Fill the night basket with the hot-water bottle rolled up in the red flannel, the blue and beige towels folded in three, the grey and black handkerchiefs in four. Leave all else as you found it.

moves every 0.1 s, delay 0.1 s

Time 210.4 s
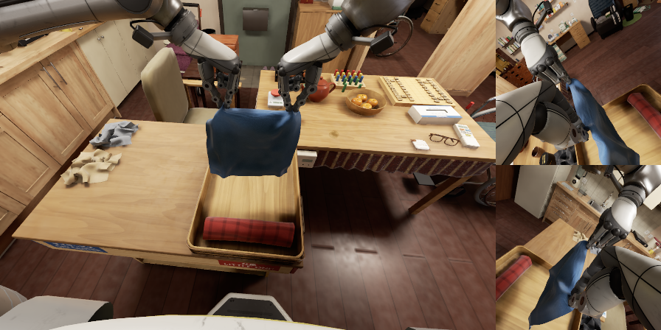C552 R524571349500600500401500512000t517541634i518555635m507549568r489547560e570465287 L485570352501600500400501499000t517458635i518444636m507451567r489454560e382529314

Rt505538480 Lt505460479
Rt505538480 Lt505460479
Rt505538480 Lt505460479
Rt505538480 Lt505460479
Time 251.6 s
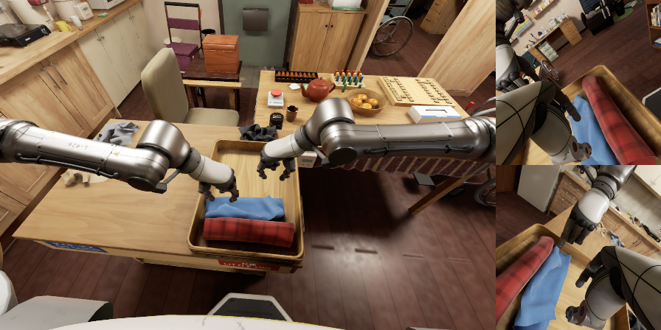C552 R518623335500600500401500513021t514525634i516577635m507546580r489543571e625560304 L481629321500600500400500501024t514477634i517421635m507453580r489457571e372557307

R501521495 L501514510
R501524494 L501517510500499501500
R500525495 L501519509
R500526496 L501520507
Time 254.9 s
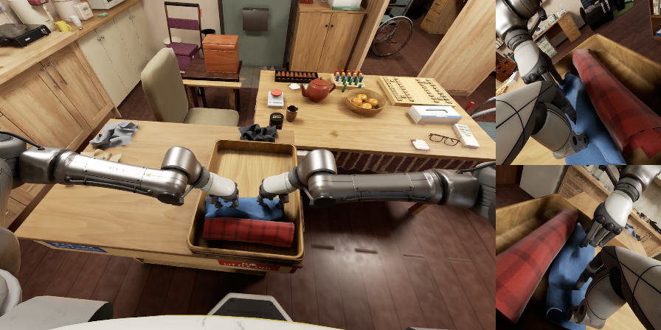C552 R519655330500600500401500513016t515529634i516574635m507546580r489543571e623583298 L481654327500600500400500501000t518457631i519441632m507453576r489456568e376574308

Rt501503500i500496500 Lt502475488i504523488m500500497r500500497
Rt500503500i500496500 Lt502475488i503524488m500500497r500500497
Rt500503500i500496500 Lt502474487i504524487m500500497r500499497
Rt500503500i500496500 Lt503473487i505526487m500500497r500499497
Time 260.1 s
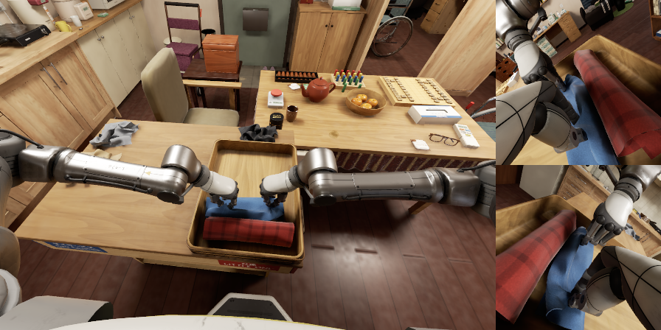C552 R519654331500600500401500513000t517541635i518556636m507549567r489547560e623582299 L481652328500600500400500501000t517457634i518443634m507452568r489453560e377572308

R501490503t505541479 L501490503t504465482
R501490503t505541479 L501489502t504465482
R501491502499500500500t505541479 L501490502t504465482
R501493502t505541479 L501493502t504465482e503491505
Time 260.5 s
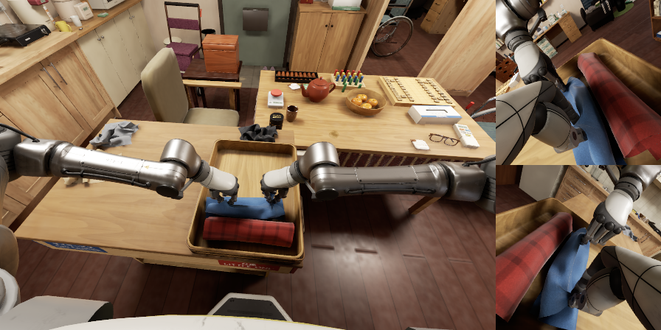C552 R519650332500600500401500513000t517541635i518556636m507549567r489547560e624578300 L482648329500600500400500501000t517457634i518443634m507452568r489453560e377569309

R501494501t505541479 L501495501t504465482
Rt505541479 L501497500t504465482
R500498499t505541479 Lt504465482
Rt505541479 Lt504465482
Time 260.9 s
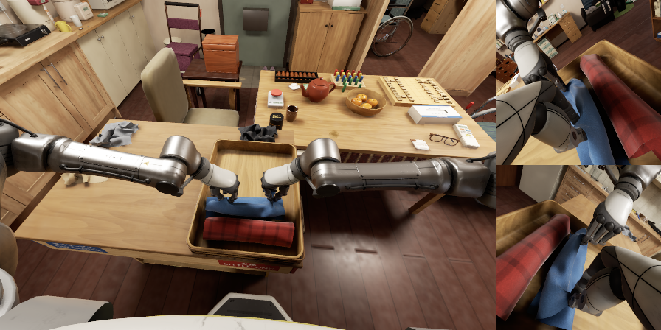C552 R519648333500600500401500513000t517541635i518556636m507549567r489547560e624577300 L482647330500600500400500501000t517457634i518443634m507452568r489453560e377567310

Rt505541479 L500499499t504465482
Rt505541479 Lt504465482
Rt505541479 Lt504465482
Rt505541479 Lt504465482
R500498500t505541479 L500498501t504465482
R501495502t505541479 L501495504t504465482
R502492505t505541479 L501492508t504465482
R502489507t505541479 L502491512t504465482
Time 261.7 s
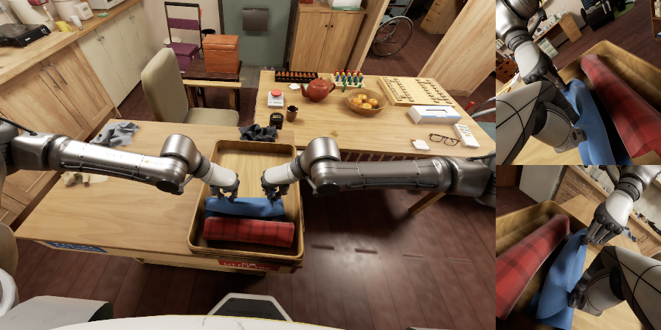C552 R520647334500600499401500513000t517541635i518556636m507549567r489547560e624575301 L482646331500600500400500501000t517457634i518443634m507452568r489453560e378565311

R503487510t505541479 L502489516t504465482
R504486513t505541479 L503488519t504465482
R504486515501500500500t505540479 L503489522t504465482
R503489516t505540479 L503491524t504465482
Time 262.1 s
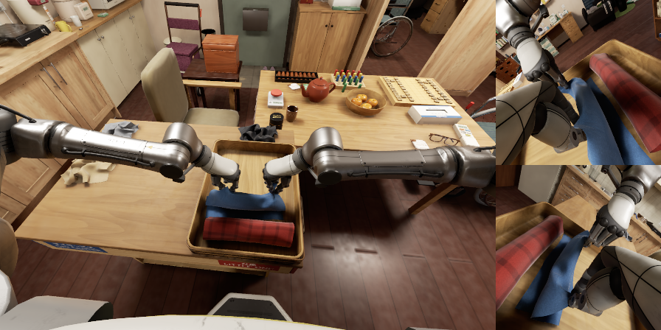C552 R521642339500600500401500513000t517541635i518556636m507549567r489547560e624570303 L483641339500600500400500501000t517457634i518443634m507452568r489453560e381560315

R504493517t505541479 L504493525t504465482
R504496519t505541479 L504496525t504465482
R504498521t505541479 L504498525t504465482
R504499521t505540479 L504499525t504465482
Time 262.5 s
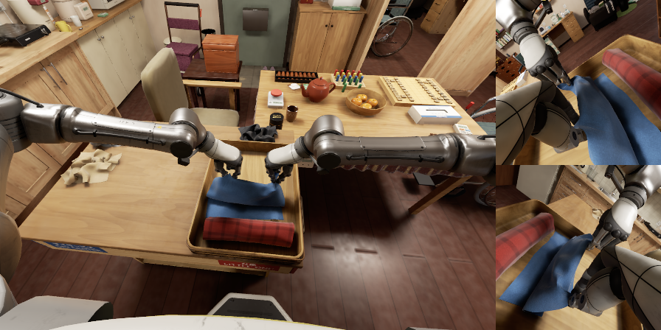C552 R522639348500600500401500513000t517541635i518556636m507549567r489547560e622567305 L484639350500600500400500501000t517457634i518443634m507452568r489453560e386558319

R505499521t505540479 L504499525t504465482
R505499522t505541479e491495509 L504499525t504465482
R505499523t505541479 L504499525t504465482e516501510
R504499523t505540479 L504499525t504465482
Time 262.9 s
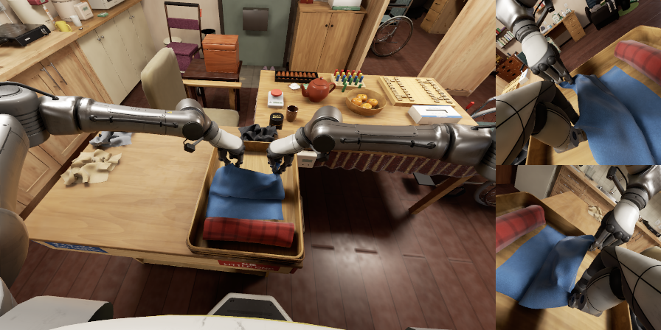C552 R524639358500600500401500513000t517541635i518556636m507549567r489547560e618565308 L486639362500600500400500501000t517457634i518443634m507452568r489453560e391558322

R504500522t505540479 L504501524t504465482
R505502522t505541479 L504504524t504465482
R504504521t505541479 L504505524t504465482
R504506520t505540479 L504507522t504465482
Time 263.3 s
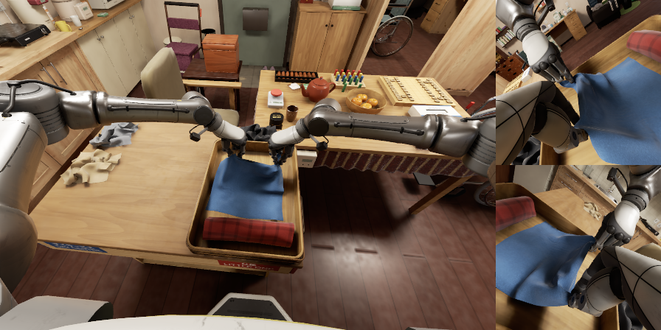C552 R526640368500600500401500513000t517541635i518556636m507549567r489547560e614566311 L488641373500600500400500501000t517457634i518443634m507452568r489453560e398561326

R504506518t505540479 L503507519t504465482
R503505515t505541479 L502507516t504465482
R502504511t505541479 L502505511t504465482
R502503507t505540479 L502503507t504465482
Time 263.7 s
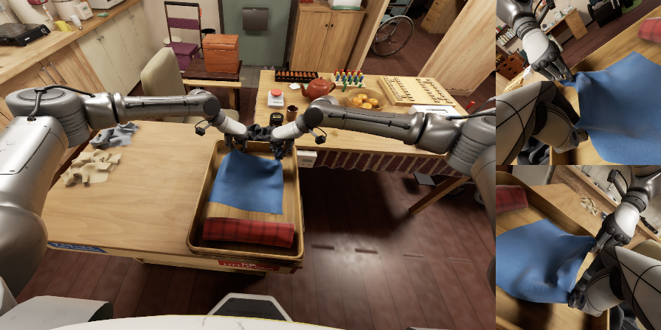C552 R527643375500600500401500513000t517541635i518556636m507549567r489547560e610569313 L489644381500600500400500501000t517457634i518443634m507452568r489453560e404565328

R501501504t505540479 L500502504t504465482
R500500501t505541479 L500500501t504465482
Rt505541479 Lt504465482
Rt505540479 L500499499t504465482
